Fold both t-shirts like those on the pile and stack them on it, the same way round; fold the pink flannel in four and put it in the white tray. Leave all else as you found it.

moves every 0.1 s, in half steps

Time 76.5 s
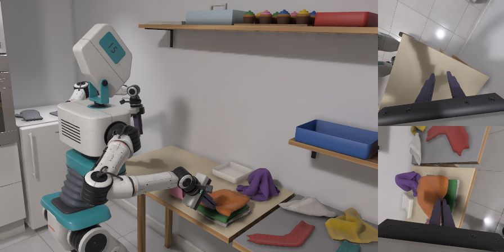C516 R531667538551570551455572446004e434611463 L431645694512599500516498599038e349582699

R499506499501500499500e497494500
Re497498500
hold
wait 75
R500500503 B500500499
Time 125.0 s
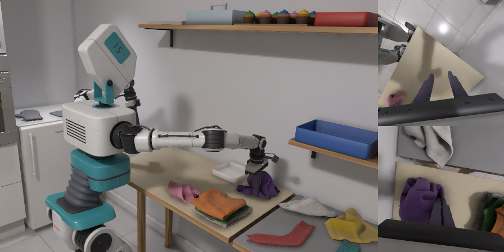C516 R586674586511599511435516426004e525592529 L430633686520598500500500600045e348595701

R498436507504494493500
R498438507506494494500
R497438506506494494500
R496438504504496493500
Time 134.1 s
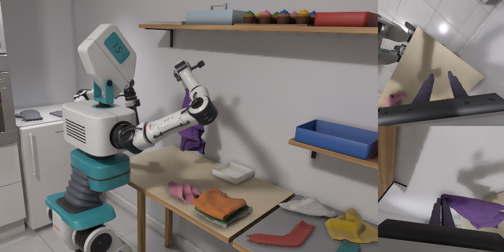C516 R499555652509530595533589469004e514562520 L429633686520598500500500600045e348595701

R474504525
hold
hold
hold
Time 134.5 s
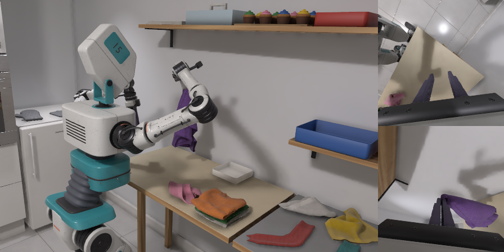C516 R497555654507529595534589470004e514561523 L430632686520598500500500600045e348595701

hold
hold
hold
hold
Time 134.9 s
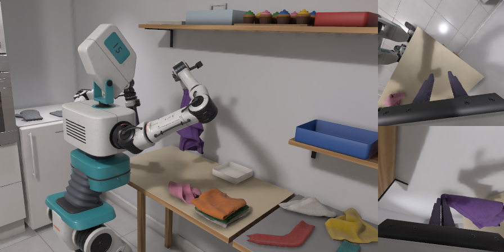C516 R497555654507530595534589470004e514561523 L430633686520598500500500600045e348595701

hold
hold
hold
hold
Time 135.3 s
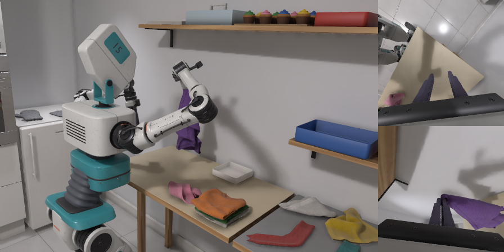C516 R497555654507530595534589470004e514561523 L430633686520598500500500600045e348595701

hold
hold
hold
hold
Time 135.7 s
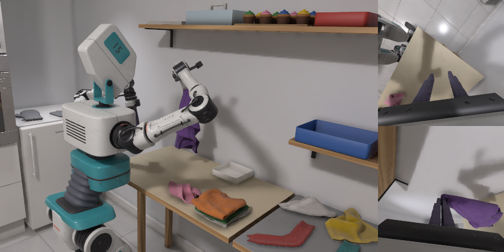C516 R497555654507530595534589470004e514561523 L430633686520598500500500600045e348595701

hold
hold
hold
hold
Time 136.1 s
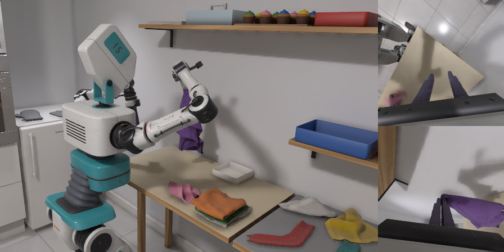C516 R497555654507530595534589470004e514561523 L430633686520598500500500600045e348595701

hold
hold
hold
hold
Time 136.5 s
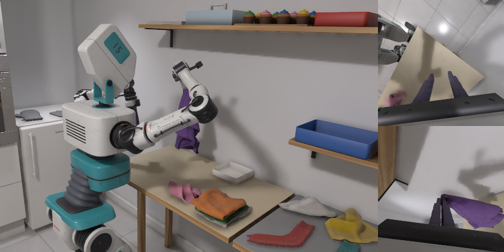C516 R497555654507530595534589470004e514561523 L430633686520598500500500600045e348595701

hold
hold
hold
hold
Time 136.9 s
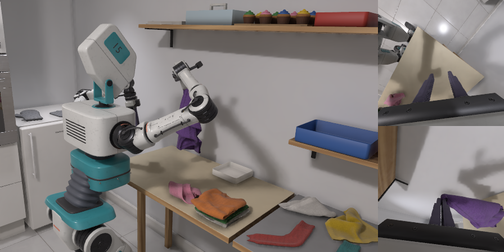C516 R497555654507530595534589470004e514561523 L430633686520598500500500600045e348595701

hold
hold
hold
hold
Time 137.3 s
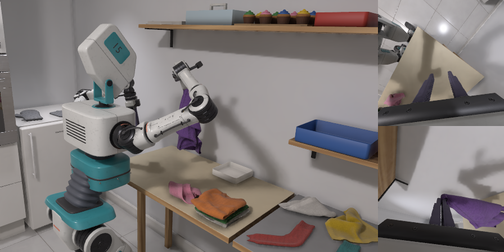C516 R497555654507530595534589470004e514561523 L430633686520598500500500600045e348595701

hold
hold
hold
hold
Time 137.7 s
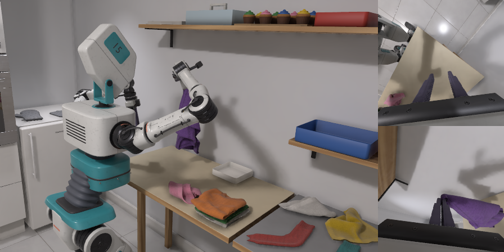C516 R497555654507530595534589470004e514561523 L430633686520598500500500600045e348595701

hold
hold
hold
hold
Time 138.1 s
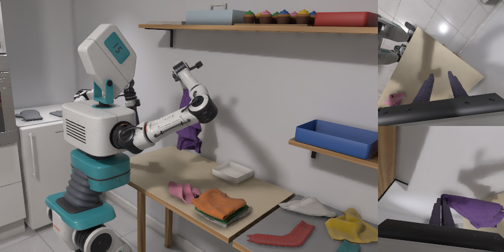C516 R497555654507530595534589470004e514561523 L430633686520598500500500600045e348595701

hold
hold
hold
hold
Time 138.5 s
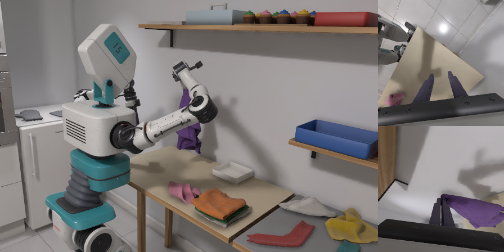C516 R497555654507530595534589470004e514561523 L430633686520598500500500600045e348595701

hold
hold
hold
hold
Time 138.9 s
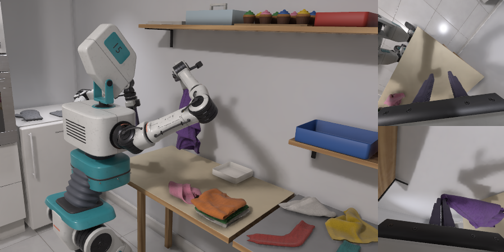C516 R497555654507530595534589470004e514561523 L430633686520598500500500600045e348595701

hold
hold
hold
hold
hold
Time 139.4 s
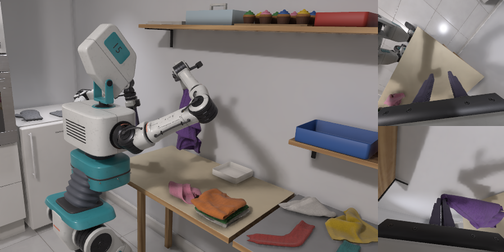C516 R497555654507530595534589470004e514561523 L430633686520598500500500600045e348595701

hold
hold
hold
hold
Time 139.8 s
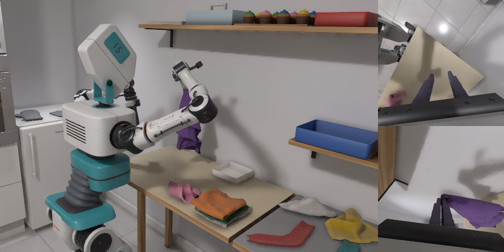C516 R497555654507530595534589470004e514561523 L430633686520598500500500600045e348595701

hold
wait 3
L513486490497502489500
L524472479496504476500e473498495
L529468475496506470500e468496492
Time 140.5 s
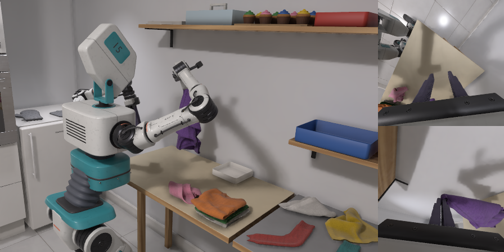C516 R497555654507529595534589470004e514561523 L433629683531595498502501600045e346595701

L529468475496506470500
L529470475496506470500
L529468475496506470500
L529468475495508472500
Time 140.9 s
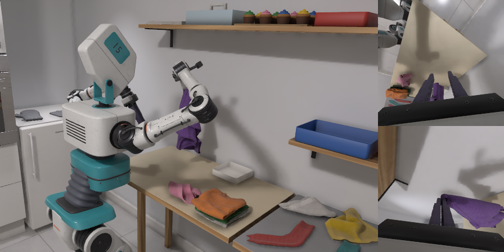C516 R497555654507530595534589470004e514561523 L439622677551586494508503600045e339595699

L530468476495508472500
L530470476496506470500
L527470476496506470500
L527468476496506470500
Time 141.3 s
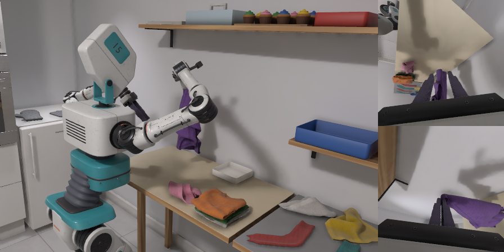C516 R497555654507530595534589470004e514561523 L445616673566574489513503599045e334597697

L529468475495506472500
L529468475495506472500
L529468475496506470500
L529470475496506470500
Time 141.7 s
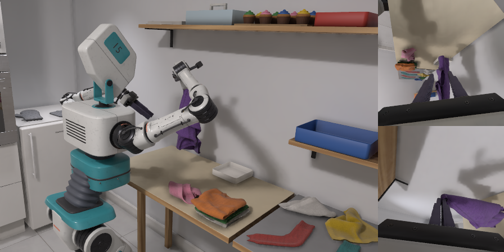C516 R497555654507530595534589470004e514561523 L452608666582555483519503598045e330599695

L530468476496506470500
L529468475496506470500
L529468475496506470500
L529470475496506470500
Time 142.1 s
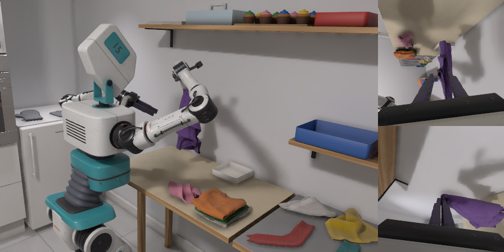C516 R497555654507530595534589470004e514561523 L459601661591535478523501597045e329602695

L526472478496506473500
L517482486497504483500
L506494494
hold
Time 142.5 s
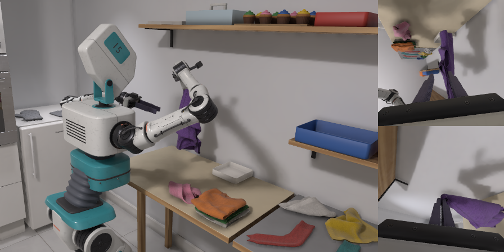C516 R497555654507530595534589470004e514561523 L462598658594525475526500597045e330604695

hold
L526500492500500500497
L551500484500500500494e565506526
R501500501 L558502482
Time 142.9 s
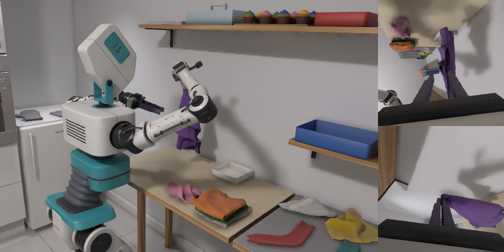C516 R497555654508530595534589470004e514561523 L469598656594525475526500597039e337605698

L554502484500500500491
L547502485
L541504488
L537504492
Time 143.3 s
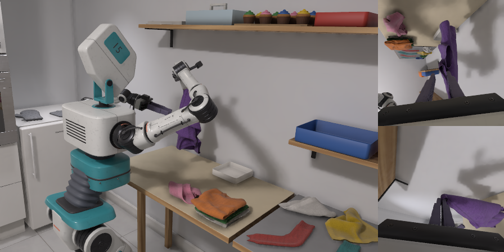C516 R497555654507530595534589470004e514561523 L479599653593525475526500596036e351607701

L534504492
L531506492
L528506492
L527506493
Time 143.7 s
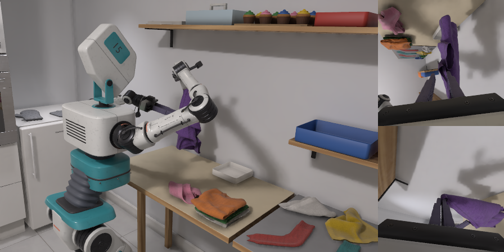C516 R497555654507530595534589470004e514561523 L486600651593525475526500597036e360608702

L526508492
L523510495
L518510496
L516510499
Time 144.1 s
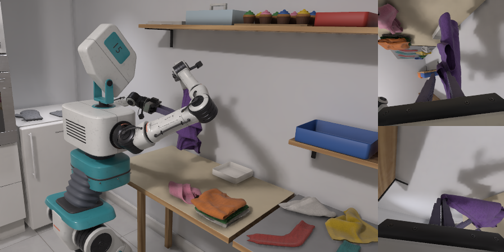C516 R497555654507530595534589470004e514561523 L490602650594525475526500597036e365610701

L513510499
hold
hold
hold
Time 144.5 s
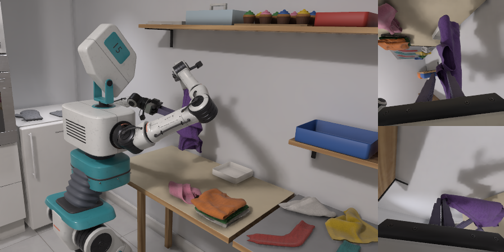C516 R497555654507530595534589470004e514561523 L492603650594525475526500597036e367611701

hold
hold
hold
hold
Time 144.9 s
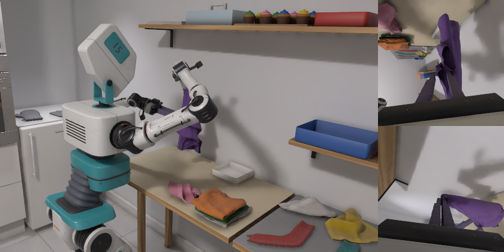C516 R497555654507530595534589470004e514561523 L492603650594525475526500597036e367611701

hold
hold
hold
hold
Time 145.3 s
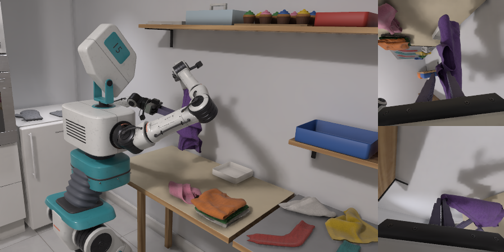C516 R497555654507530595534589470004e514561523 L492603650594525475526500597036e367611701

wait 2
L499500496
L499500490
L500502489
L502502493
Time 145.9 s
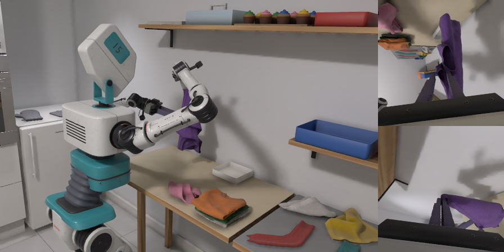C516 R497555654507530595534589470004e514561523 L492603648594525475526500597036e367611701

L504502496
L506502497
L507504499
L507504499
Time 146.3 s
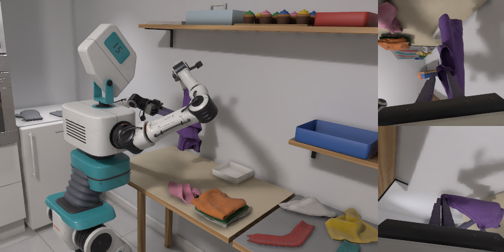C516 R497555654507530595534589470004e514561523 L493603648594525475526500597036e369612701

hold
hold
hold
hold
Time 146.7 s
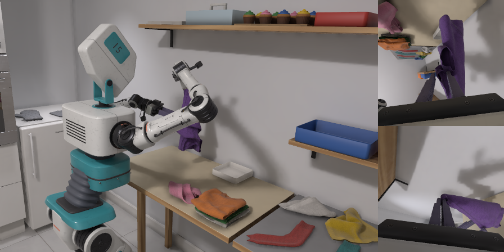C516 R497555654507530595534589470004e514561523 L493604648594525475526500597036e369612701

hold
hold
hold
hold
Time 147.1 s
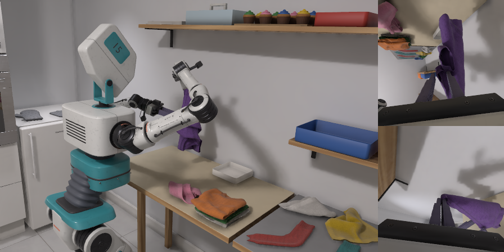C516 R497555654507530595534589470004e514561523 L493604648594525475526500597036e369612701

hold
hold
hold
hold
hold
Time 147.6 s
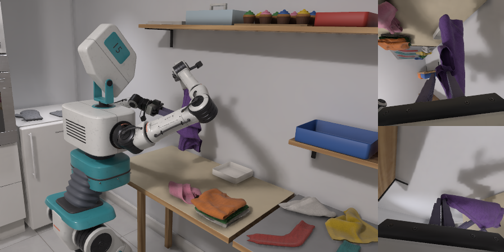C516 R497555654507530595534589470004e514561523 L493604648594525475526500597036e369612701

L490496504
L480494508
L477492508
L480494508e473486504
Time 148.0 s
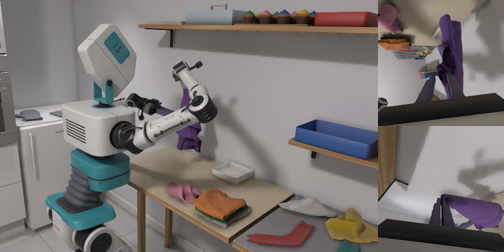C516 R497555654507530595534589470004e514561523 L490603649594525475526500597036e365611701

L483494508
L484494510
L487492510
L489494508500500500503
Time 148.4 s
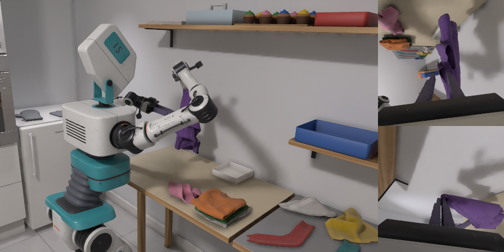C516 R497555654507530595534589470004e514561523 L486601651594525475526500597036e361609702

L489494508
L491494508500500500507
L494494508
L496496507
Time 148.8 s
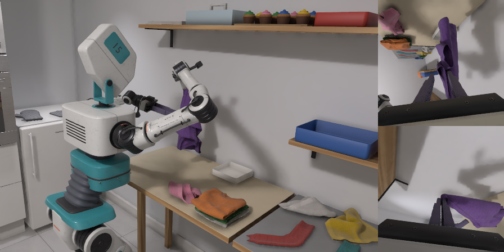C516 R497555654507530595534589470004e514561523 L484600653594525475526500597043e358608702

hold
hold
hold
hold
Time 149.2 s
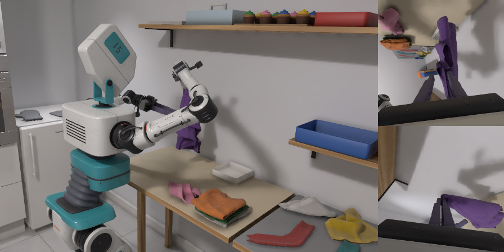C516 R497555654507530595534589470004e514561523 L484600653594525475526500597043e357608702

L500500500
hold
hold
hold
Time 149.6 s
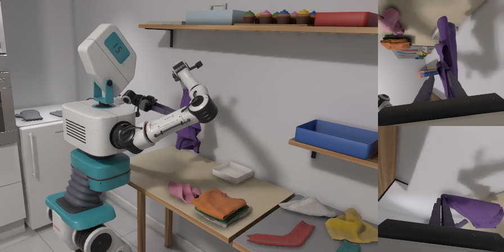C516 R497555654507530595534589470004e514561523 L484600653594525475526500597043e357608702

hold
hold
hold
hold
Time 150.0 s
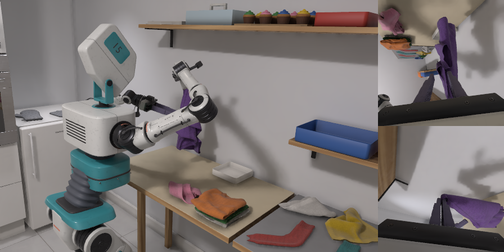C516 R497555654507530595534589470004e514561523 L484600653594525475526500597043e357608702

hold
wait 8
L507502499
L514504497
L517506495
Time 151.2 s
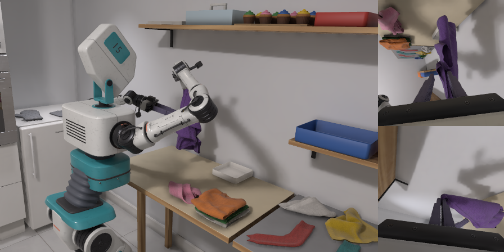C516 R497555654507530595534589470004e514561523 L486600653594525475526500597043e359608702

L517506495
L516506496
L516506496
L516504496
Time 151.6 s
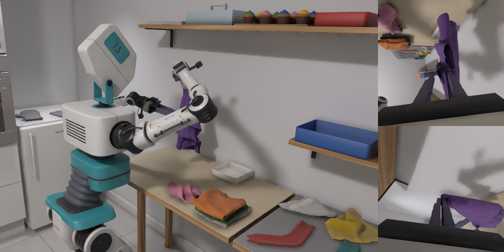C516 R497555654507530595534589470004e514561523 L489601652594525475526500597043e363609702

L516504496
L516504496
L516504496
L510504499
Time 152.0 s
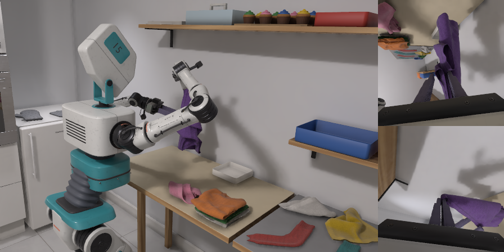C516 R497555654507530595534589470004e514561523 L493602651594525475526500597043e367610701

hold
hold
hold
hold
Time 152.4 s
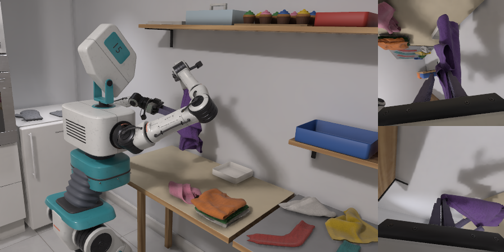C516 R497555654507530595534589470004e514561523 L493603651594525475526500597043e367610701

hold
hold
hold
hold
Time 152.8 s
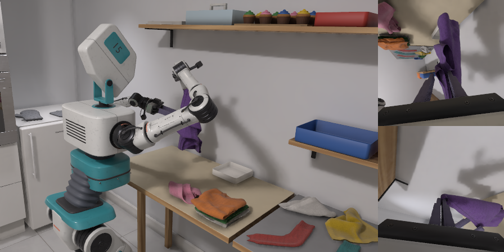C516 R497555654507530595534589470004e514561523 L493603651594525475526500597043e367610701

hold
hold
hold
hold
hold
